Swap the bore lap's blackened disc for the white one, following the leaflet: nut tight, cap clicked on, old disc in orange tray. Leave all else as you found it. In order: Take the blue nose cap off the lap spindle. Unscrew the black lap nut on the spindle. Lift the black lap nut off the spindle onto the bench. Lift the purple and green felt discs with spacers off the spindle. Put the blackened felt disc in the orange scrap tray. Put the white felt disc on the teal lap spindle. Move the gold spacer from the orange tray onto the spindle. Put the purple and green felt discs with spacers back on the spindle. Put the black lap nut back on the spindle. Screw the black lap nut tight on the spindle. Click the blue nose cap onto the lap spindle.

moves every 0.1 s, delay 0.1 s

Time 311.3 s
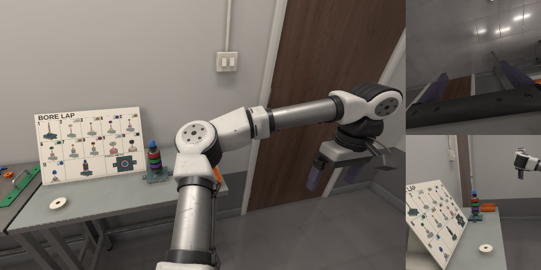C530 R585587334501600500402501478110e498553328

hold
B502503500
B506509501
B511518503
B516527504
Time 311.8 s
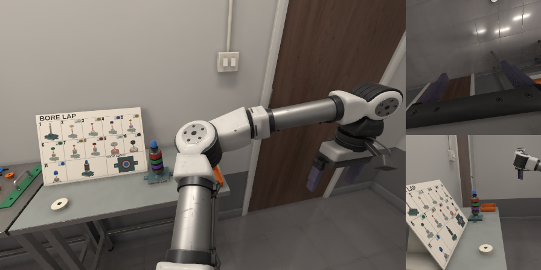C530 R585587334501600500402501478110e499553328

B519533505
B521536505
B521536505
B520533505
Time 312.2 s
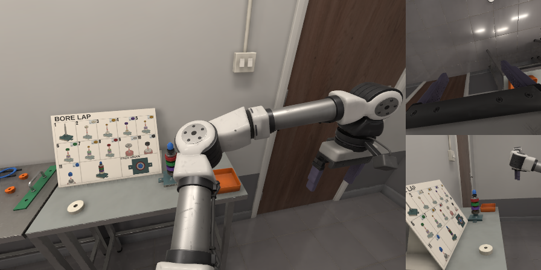C530 R585587334501600500402501478110e501553328

B516528504
B512520503
B506511502
hold
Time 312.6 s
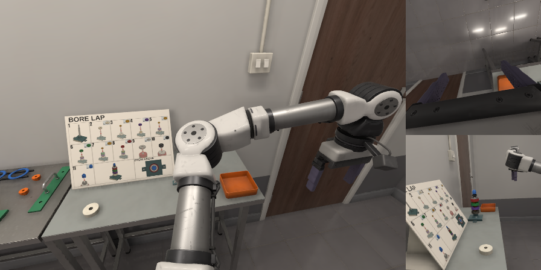C530 R585587334501600500402501478110e500553328

hold
hold
hold
hold
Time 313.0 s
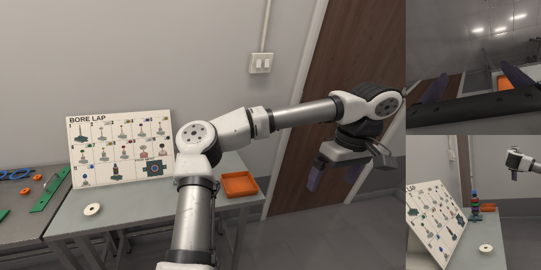C530 R585587334501600500402501478110e498553328

hold
R494500504500500500460
R486500509500500501460
R473499516499500501460
R463499522
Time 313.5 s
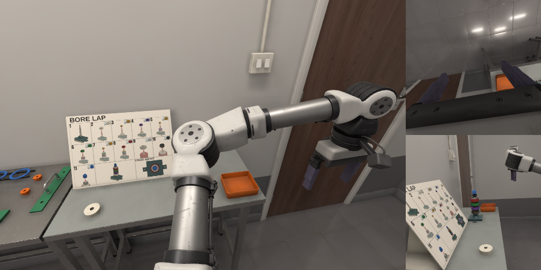C530 R583587336500600500403500478110e496553329

R456499527500500500465
R454499528
R454499528
R454499528e462493488
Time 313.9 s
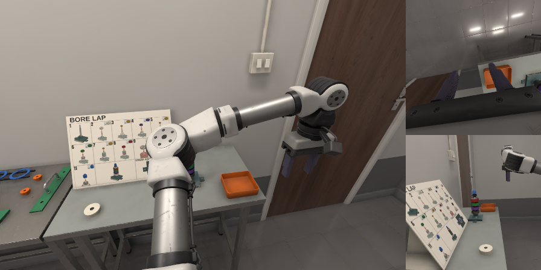C530 R565587346500600500402500478062e481555328

R453499529e465490486
R453498529
R454499529
R454499529
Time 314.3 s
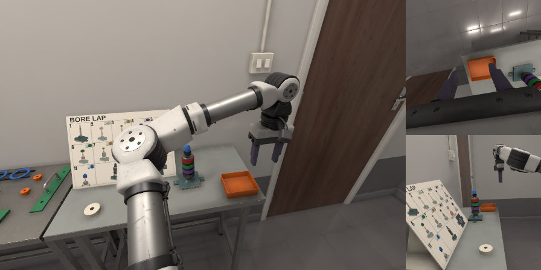C530 R545586358500600500402500478062e467554323

R454499528500500500500
R454499528
R454499529e482496489
R454499529e485490488
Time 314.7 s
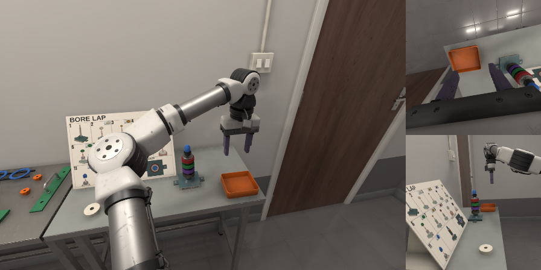C530 R526586370500600500402500478062e457556320

R453498528e488493490
R453499528
R454499529
R454499529
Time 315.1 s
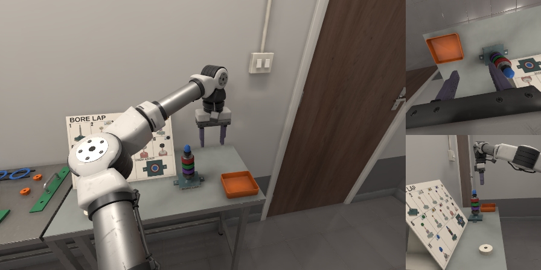C530 R506585383500600500402500478062e451554316

R456499527
R459500525
R470500519
R481500512
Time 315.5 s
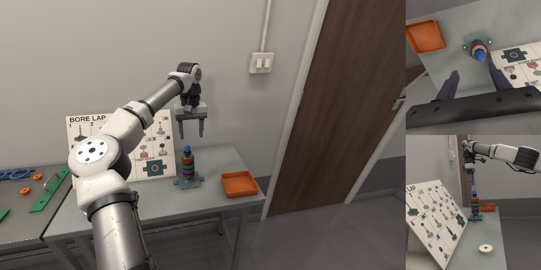C530 R487585394500600500402500478062e451555316

R491500506
hold
hold
hold
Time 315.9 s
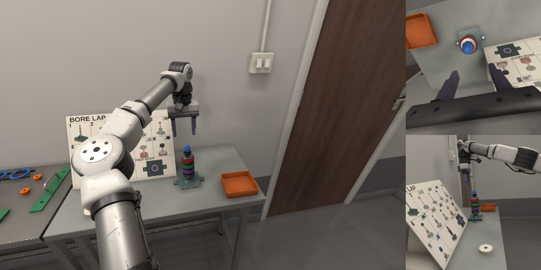C530 R481585397500600500402500478062e452555317

hold
R502502496500501500476
R504505490
R506509481
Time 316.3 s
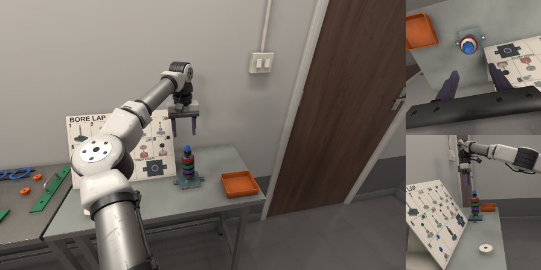C530 R482585396500600500402500479062e452555316

R507513477
R506517482
R503518491
R501517497
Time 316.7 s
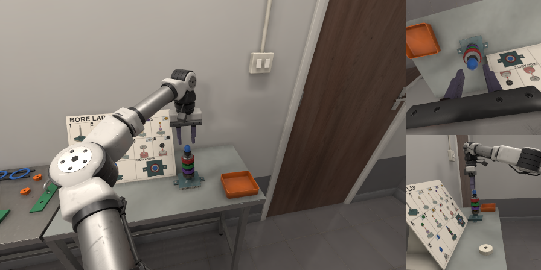C530 R484590389499600501402500479038e444558312

R501513499
R500507499
R500503500
hold
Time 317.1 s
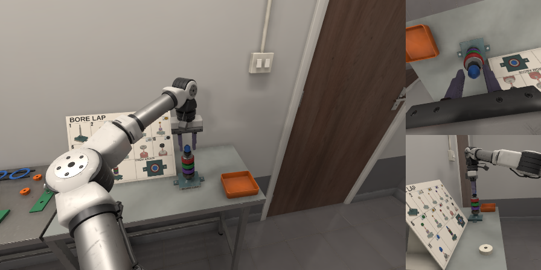C530 R485596388500600500402500479038e442560312

R500500500500500500462
hold
hold
hold
hold
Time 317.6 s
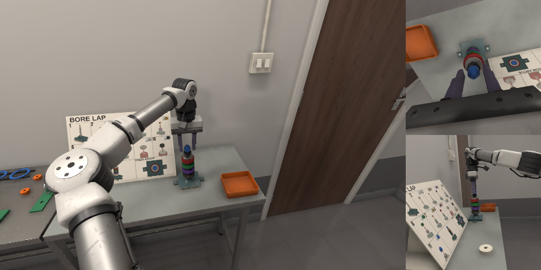C530 R485596388500600500402500479036e442561312

hold
hold
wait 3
R500494501
R501487500
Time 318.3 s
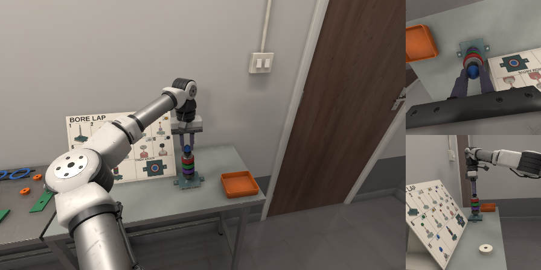C530 R484596388500600500402500479023e442561312

R502480497500499500500
R504480491
R509485479500497500500
R514492468500495500500
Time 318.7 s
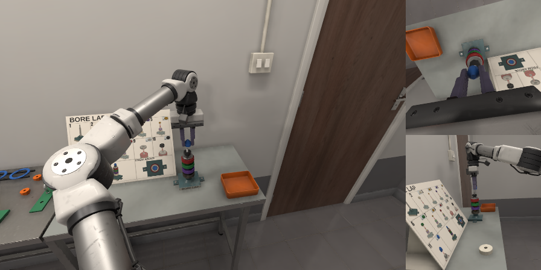C530 R486588385500600500403500478023e443557311

R515500465499494500500
R515509467499494500500
R513523473499495499500
R510536479500495499500
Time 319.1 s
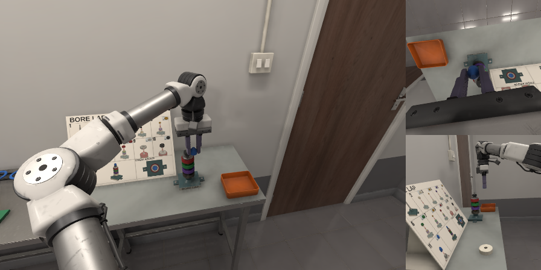C530 R492590371499600500405500470023e437556306

R506545486
R503549491499497500500
R501551496
R501551498500498500500
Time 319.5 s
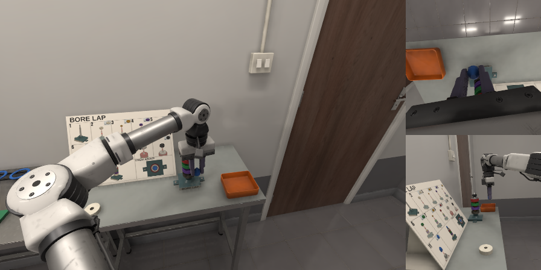C530 R495609366500600500407500464023e432564303

R501550499
R500547500500499499500
R500539500500499499500
R500529500
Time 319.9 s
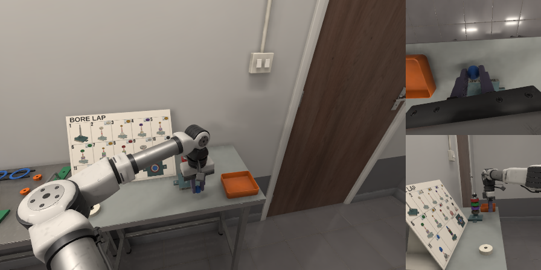C530 R495630366500600499407500463023e430574304

R500518500
R500510500500500500517
R500505500
hold
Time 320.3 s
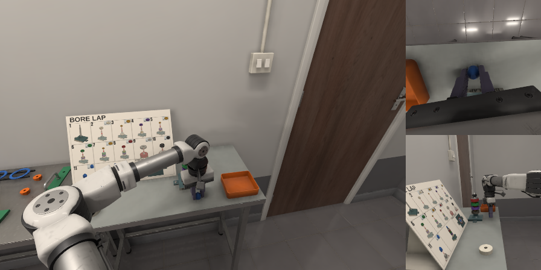C530 R495637366500600500407500462023e429578304

R500500500
hold
hold
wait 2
R500493500500499500500
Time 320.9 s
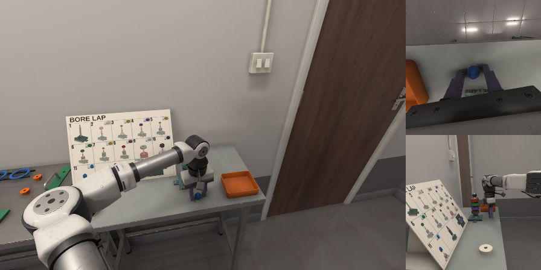C530 R495637366500600500407500462040e429579304

R500484500
R500470500500498501500
R499458501500497501500
R499450502500496500500
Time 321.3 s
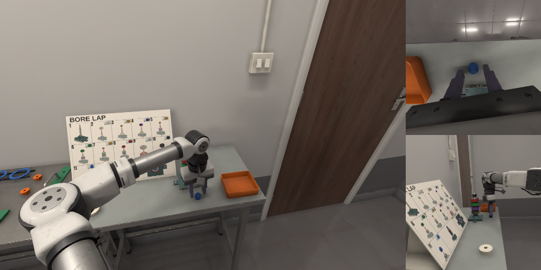C530 R495630366500600500408500461040e430575304

R499448504500496500500
R496450510500496500500
R492454518500495500500
R487463529500494500500
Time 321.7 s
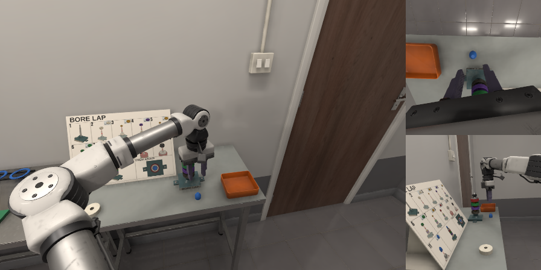C530 R494609368500600500410500456040e432564304

R483473537500493500500
R483482537500493500500
R485489532501494501500
R490500522501496501500
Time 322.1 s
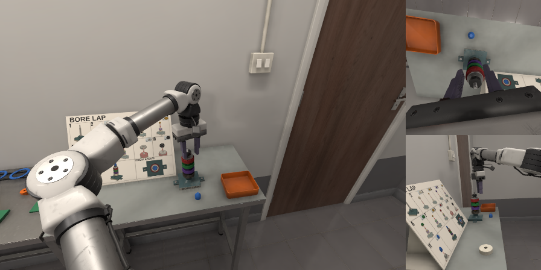C530 R487596381501600499415500447040e439559309

R495511512
R498517505
R499516501
R500510500
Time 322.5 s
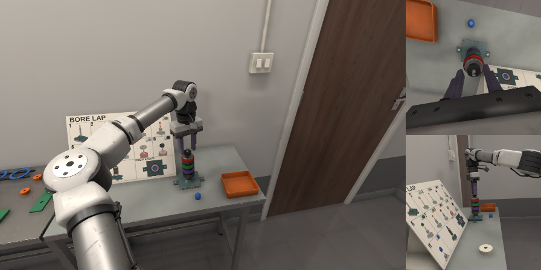C530 R485599388500600500417500444040e442560311

hold
hold
R500500500500500500460
hold
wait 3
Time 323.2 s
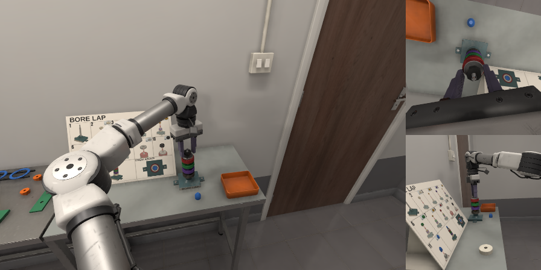C530 R485601388500600500417500444040e441561311

hold
hold
hold
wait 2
R500500500500477500500
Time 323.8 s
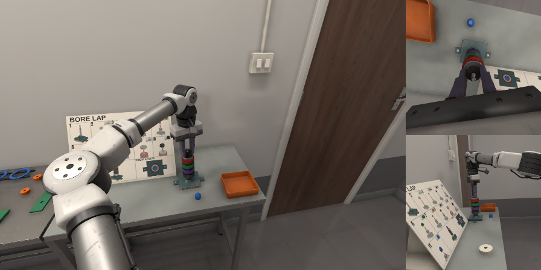C530 R485601388500600500417500444027e441561311

R500500500500455500500
R500500500500445500500
R500500500500445500500
R500500500500445500500
